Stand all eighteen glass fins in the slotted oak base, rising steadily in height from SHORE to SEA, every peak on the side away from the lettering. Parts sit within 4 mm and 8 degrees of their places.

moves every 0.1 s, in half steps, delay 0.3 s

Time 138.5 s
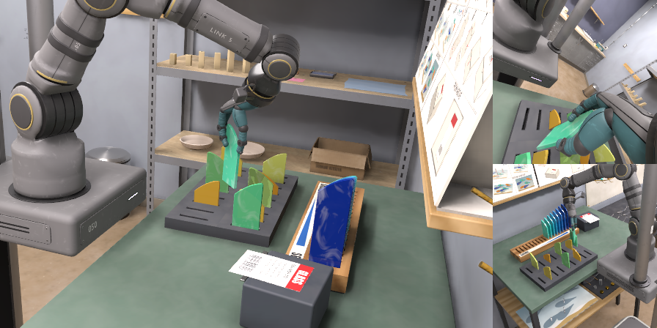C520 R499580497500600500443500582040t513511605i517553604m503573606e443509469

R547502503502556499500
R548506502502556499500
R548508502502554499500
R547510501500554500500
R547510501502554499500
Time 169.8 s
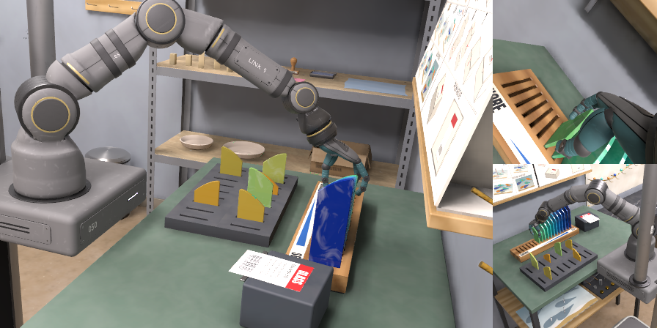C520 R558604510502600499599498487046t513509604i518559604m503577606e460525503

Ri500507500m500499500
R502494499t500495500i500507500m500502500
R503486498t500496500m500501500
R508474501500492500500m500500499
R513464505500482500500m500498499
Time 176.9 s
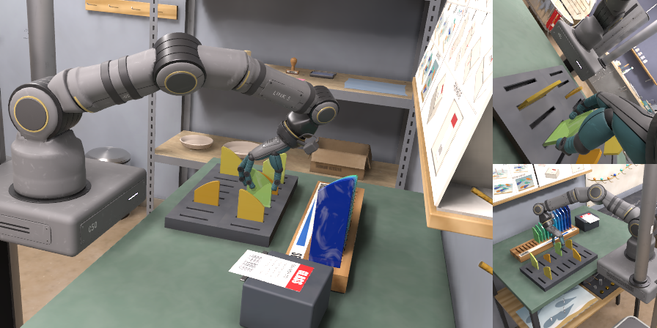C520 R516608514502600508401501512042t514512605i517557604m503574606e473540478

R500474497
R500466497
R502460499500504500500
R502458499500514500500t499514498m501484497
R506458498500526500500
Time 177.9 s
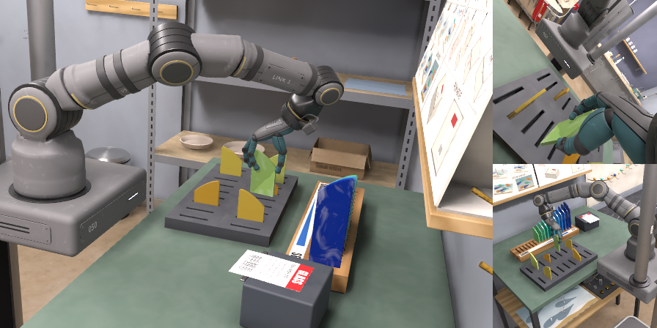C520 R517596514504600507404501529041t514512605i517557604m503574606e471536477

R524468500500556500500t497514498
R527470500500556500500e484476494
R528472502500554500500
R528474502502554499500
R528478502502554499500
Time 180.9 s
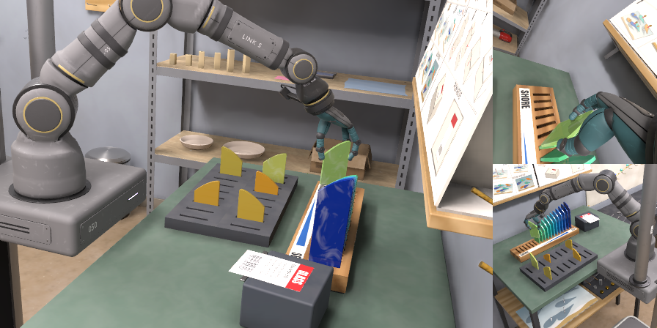C520 R554589516502600492596500529041t512512605i517557604m503574606e455517492

R518526494499538498500
R513520493500528500500t500515498
R508514494500518500500
R503510498500510500500
R502506496499506498500
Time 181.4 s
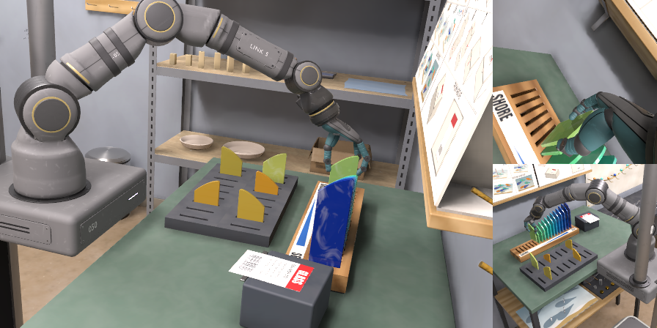C520 R559596516500600492600500493041t512512605i517557604m503574606e459524504

hold
hold
R499500498
hold
hold
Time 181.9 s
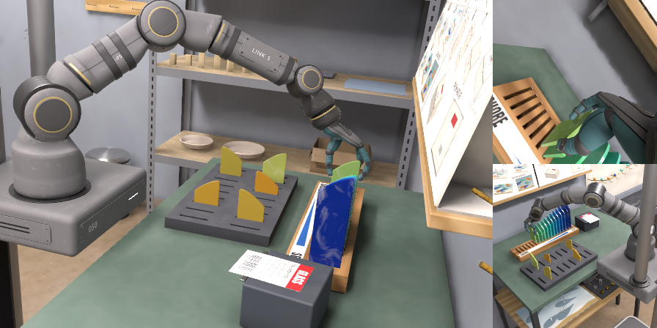C520 R560598515500600491599499487041t513512605i517557604m503574606e460527507

R499500498
R499504498501498502500
R499510498
R500512497
R499512498
R499512498
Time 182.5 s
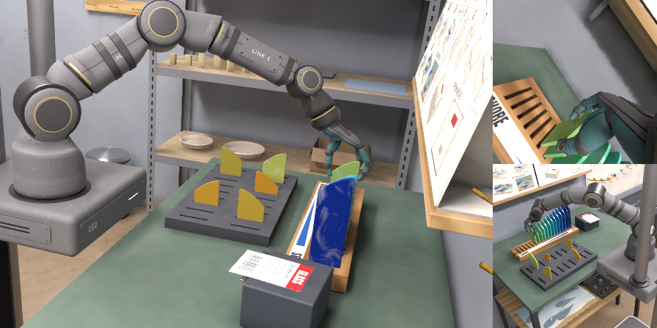C520 R560598515499600491599499487041t513512605i517557604m503574606e460527507

R499512498
R500512497
R500510497
R499510498
R499510498
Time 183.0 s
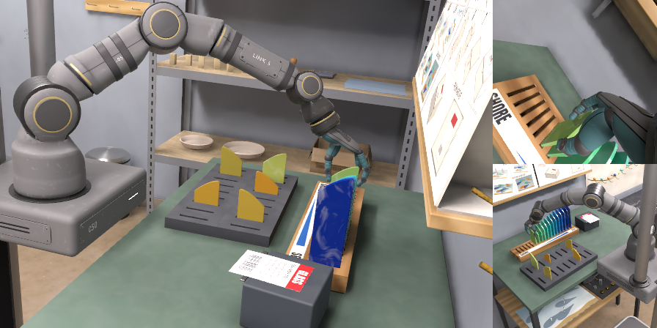C520 R560601515499600492599500487041t513512605i517557604m503574606e461529507

R499512498
R500512497
R499512498
R499508498
hold
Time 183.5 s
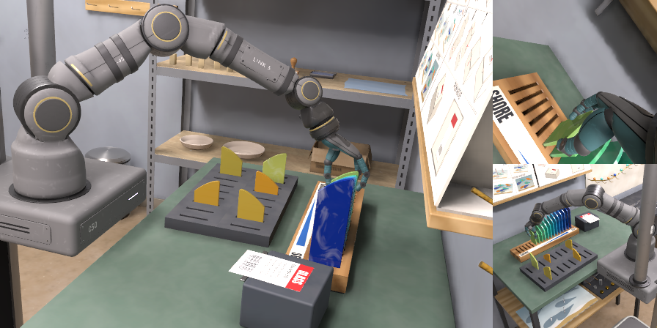C520 R560604515499600492599500487041t513512605i517557604m503574606e461530508

hold
Rt500511498m501488498
Rt500504500m500496500
Rt500499500i500501500m500501500
Rt500499500i500502500m500501500
Rt500498500i500503500m500502500
Rt500498500i500503500m500502500
R500500497t500494500i500508501m500505500
Rt500491500i500517502m500509500
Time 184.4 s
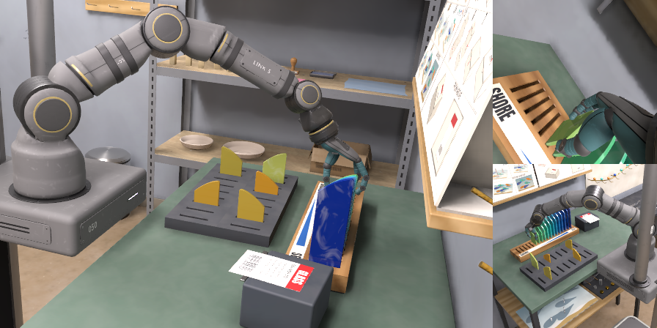C520 R560606515499600492599500487045t513510605i517558604m503576606e462530508

Rm501506500
Ri500510500m501501500
Rt500496500i500506500m501500500
R502490499t500495500i500506500m500501500
R503482500m500500499
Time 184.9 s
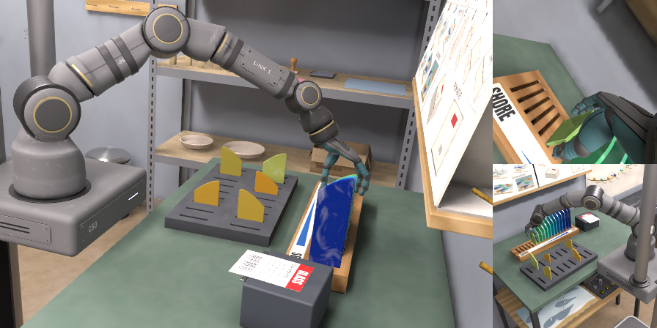C520 R560606515499600492599500487065t513502605i518574606m503584606e462530508

R499472513m500499500
R491468531500498500500m500499500
R469470552502498499500
R447476567502498496500
R426482578503500493500
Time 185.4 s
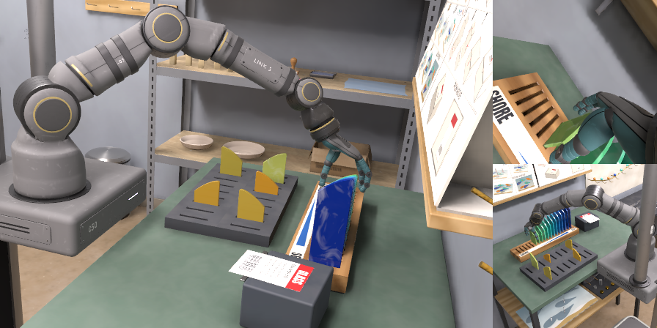C520 R560604516499600492599500487074t513496605i518582606m503584605e461530508

R414486586504500492500
R408488588506500491500
R407490586506498488500
R410490584505498489500
R417492579504500492500
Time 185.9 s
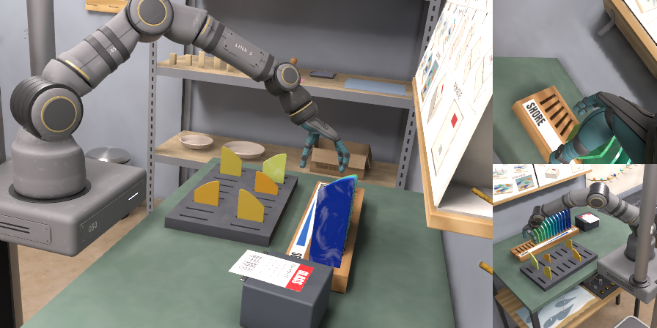C520 R548599531503600493599497488075t513496605i518582606m504583605e450523515

R430494567
R446498551502500499500
R466500532
R481502518
hold
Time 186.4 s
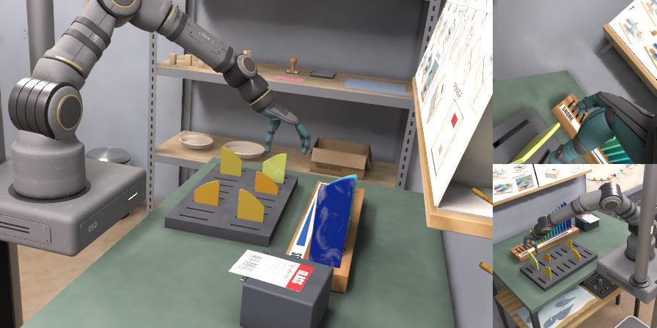C520 R531597548510599497599490489075t513496605i518582606m504583605e433518523

R498502501
hold
R500500497
hold
R500500497
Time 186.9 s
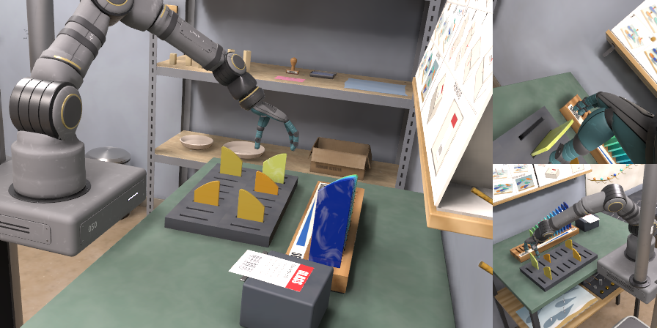C520 R524597554510599498599490489075t513496605i518582606m504583605e430518525

R500508497
R500518497
R500534497
R500546497
R500546497
R500540497t500502500i500498500m500498500
R500526497t500504500i500496500m500495500
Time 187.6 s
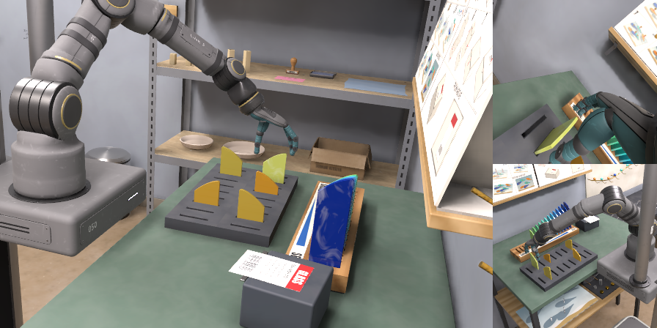C520 R524600554510599498599490489075t513496605i518582606m504583605e430520526

R500514497500500500500t500504500
Rt500504500i500497500m500495500
Rt500501500i501500500m500499500
Rt500507500i500496500m500498499
Rt500504500i500497500m500496500
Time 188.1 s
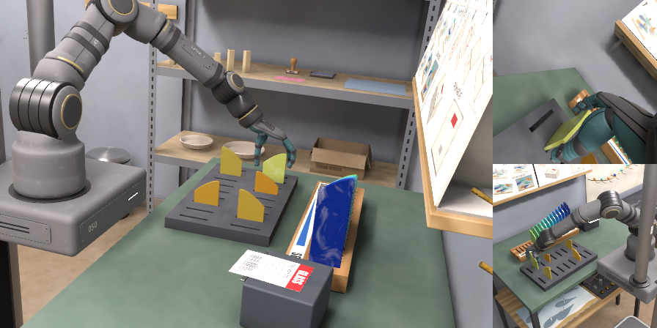C520 R524608554510599497599490489066t513500605i518578606m504579605e431523529

Rt500508500i500492500m500490500
Rt500510500i500490500m500488501
Ri500490500m500499500
Rt500503500i500501500m500499499
Rt500509500i500501500m500496499
Rt500513499i500497500m500492499
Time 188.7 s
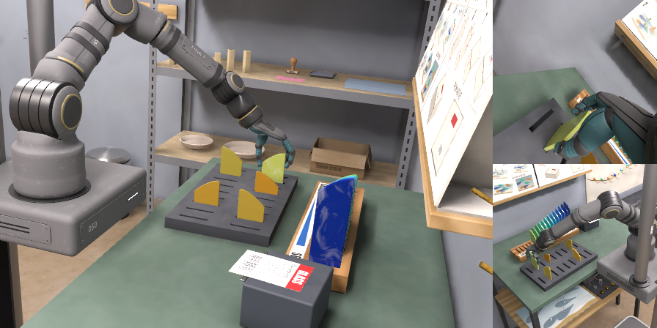C520 R524608554510599497599490489053t513507605i518572606m504572605e431524530

hold
Rt500515498i500492499m500488499
Rt500516497i500493498m501486498
Rm501485498
hold
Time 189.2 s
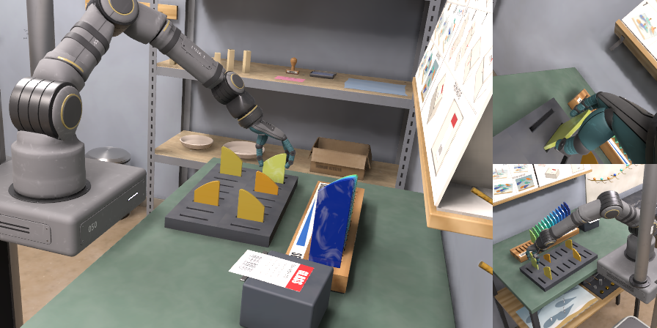C520 R524608554510599497599490489046t514510605i518565606m503574606e431524530

Rt499515498
hold
R502494499
R502486499
R502474499
R500466497
R507464493
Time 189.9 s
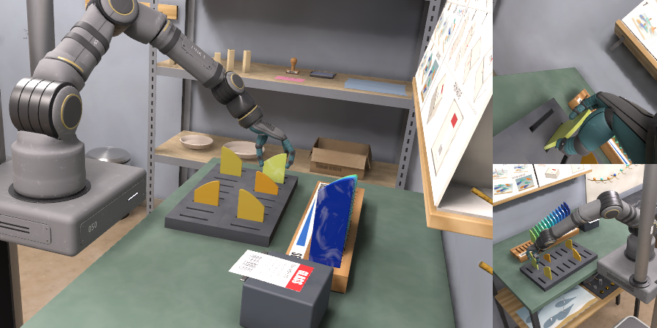C520 R524608554510599497599490489042t514511605i518558604m503574606e431524529

R516464481
R536470462
R560478442
R578486424
R592490412500502500500
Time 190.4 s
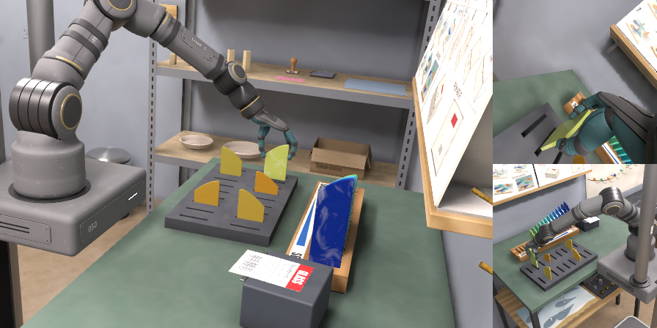C520 R526602553510599497599490489042t514511605i518558604m503574606e431520527

R596492404
R598494403
R591494410
R579494421
R561496437
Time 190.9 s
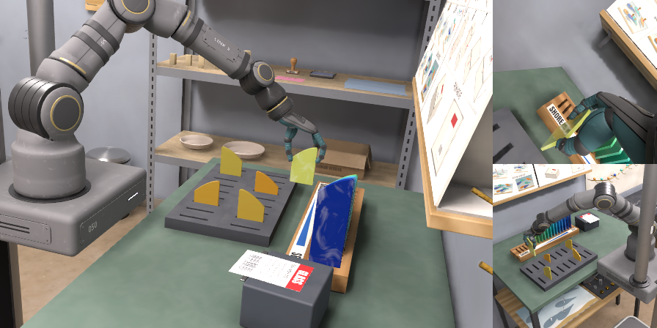C520 R542599538509600497599490488042t514511605i518558604m503574606e444521519

R543498454
R528502470
R516502484
Rt498515497
hold
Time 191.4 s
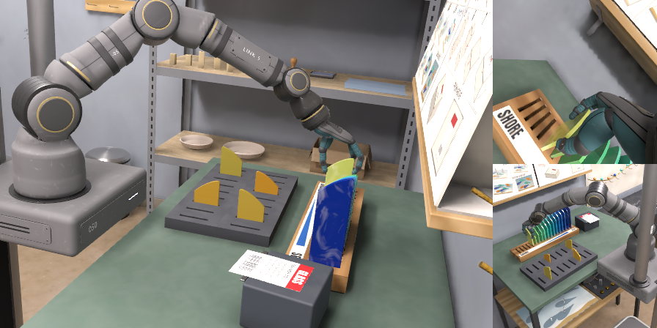C520 R559598522509600497599491488042t514511605i518558604m503574606e457525510

R499500498
hold
hold
hold
R499500498
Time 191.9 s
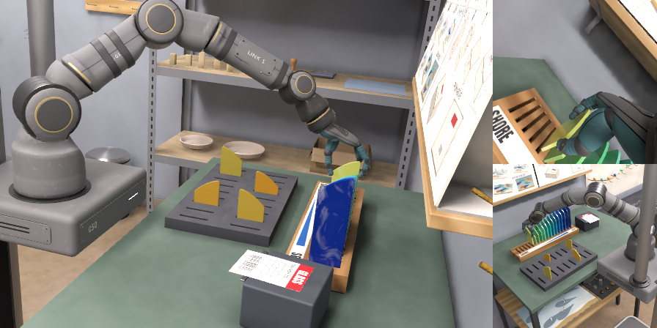C520 R561599520510599497599490488042t513511604i518558604m503574606e458526508

R499504498
R502510499
R502512499500502500500
R502510499
R499510498
R498512497
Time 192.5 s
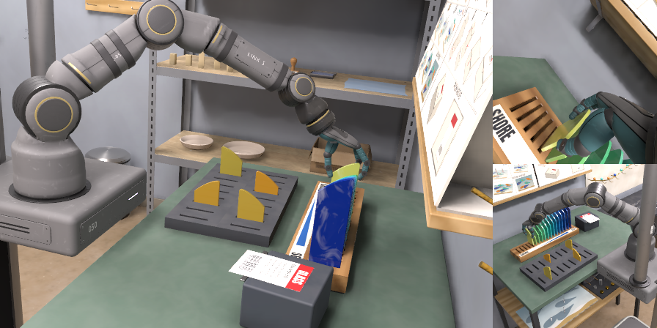C520 R561600520510599497599490488042t513511604i518558604m503574606e458527509

R498512497
R500512497
R500510497
R500510497
R499510498
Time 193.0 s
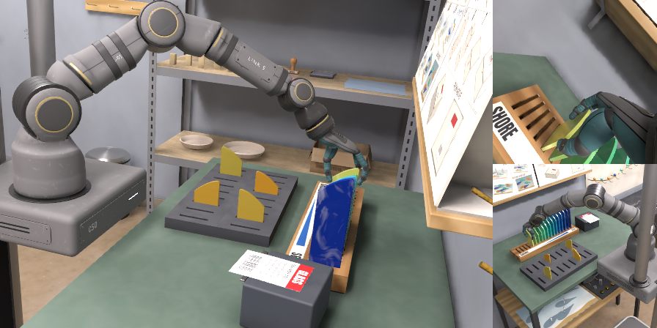C520 R561603520510599497599490487042t513511604i518558604m503574606e459528510

R499512498
R499512498
R499508498
hold
R499500498
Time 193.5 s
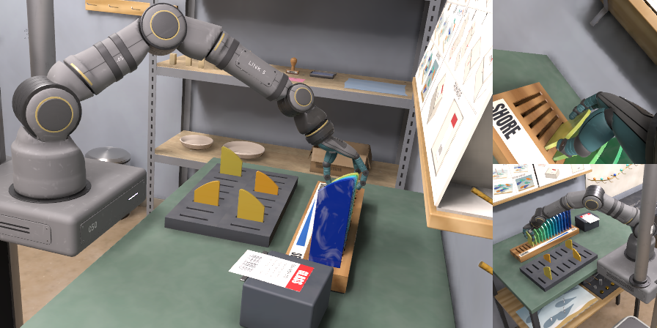C520 R561605520510599497599490487042t513511604i518558604m503574606e460529510

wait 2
Rt500507499m500492499
Rt500499500m500499500
Ri500501500m500501500
Rt500499500i500502500m500502500
Rt500499500i500503500m500502500
Rt500498500i500504500m500503500
Rt500491500i500514501m500508500
Ri500516501
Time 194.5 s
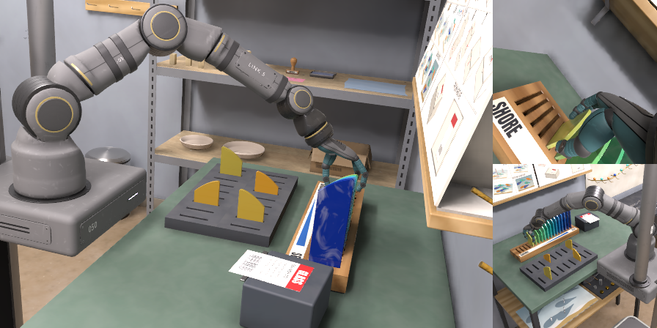C520 R561607520510599497599490487046t513509604i518559604m503576606e460530511

Ri500513501m500504499
Ri500507500m500499499
Rm500497499
Rm500496500
R502496499t500496500i500505500m500501500
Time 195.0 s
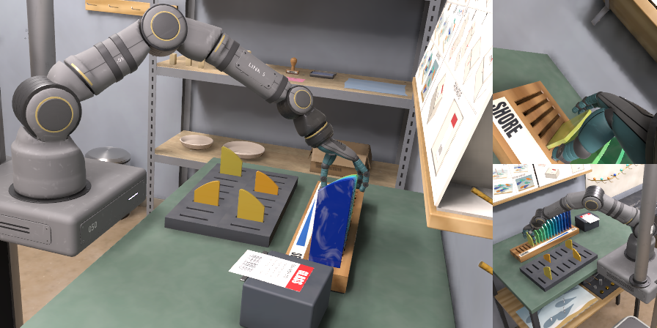C520 R561607520510599497599490487067t513500604i518577605m503583605e460530511

R504488499500498500500
R509482506500490500500i500503500
R512480516500482500500
R514484529500470500500
R516488543500458500500
R517490547502450499500
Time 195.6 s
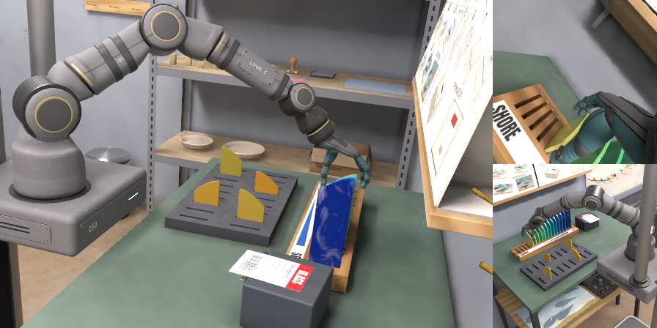C520 R562605521510599497599490490074t513496604i518583605m503583605e460530510

R513492549502446499500
R509490547502444499500
R504490546501444502500
R496490542501444502500
R488492538498444501500
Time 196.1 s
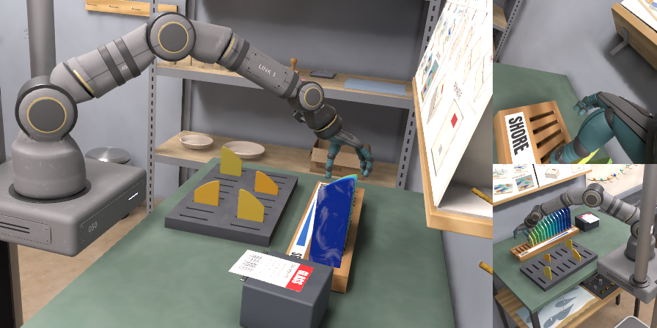C520 R565603531510599500597490524074t513496604i518583605m503583605e465531501

R481492536498442501500
R476492532498442501500
R472492530500444500500
R467492529498444501500
R461492528498444501500
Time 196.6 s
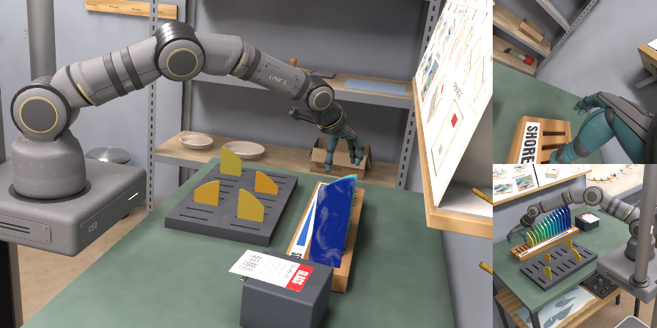C520 R563601541508600502578492563074t513496604i518583605m503583605e471536491

R457494526497444502500
R455492523497444500500
R451494521497444500500
R448492520497444500500
R446494517497444500500
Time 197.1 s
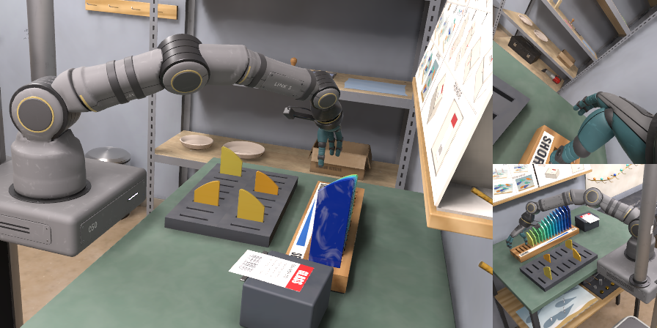C520 R555600547506600504544494589074t513496604i518583605m503583605e473541487

R444492515497444500500
R442494515496444498500
R441494513496444498500
R439494514497444500500
R441492513497444500500
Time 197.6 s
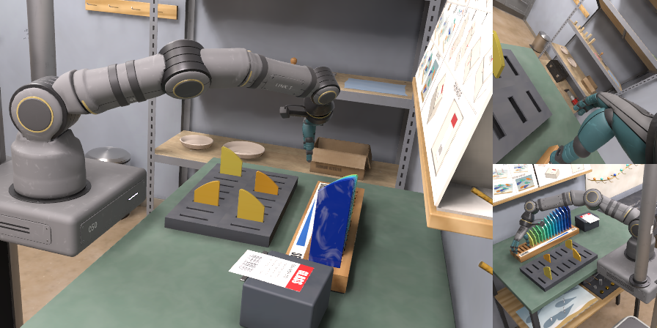C520 R544598552506600504503496600074t513496604i518583605m503583605e474544487

R441492513497444500500
R442492512498444497500
R441490510499444498500
R443490509499444498500
R443492509499444498500
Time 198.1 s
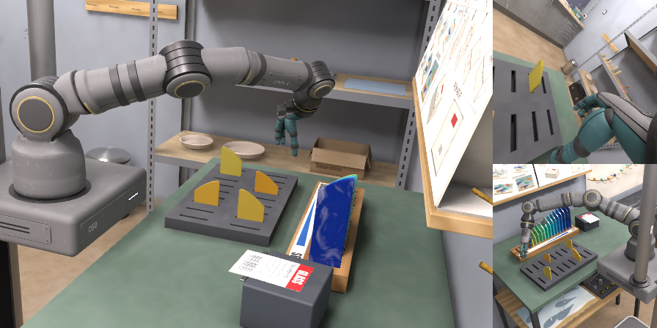C520 R530597555506600504460499592074t513496604i518583605m503583605e474544489

R443494509499444498500
R441494508499444498500
R440494506500444500500
R442496505500444500500
R442500502500446500500
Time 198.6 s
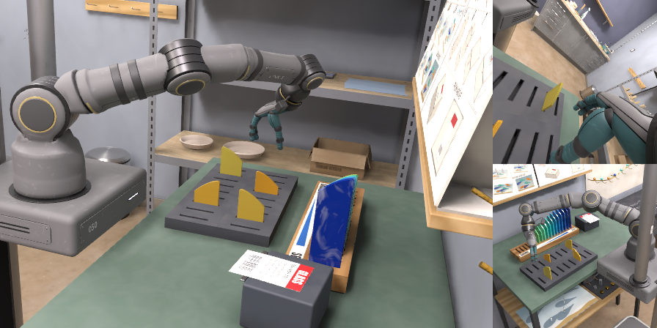C520 R518596557506600506425501566074t513496604i518583605m503583605e474544492

R442504502500446500500
R447510501498452501500
R454514501498458501500
R467518499500470500500
R479518498500482500500
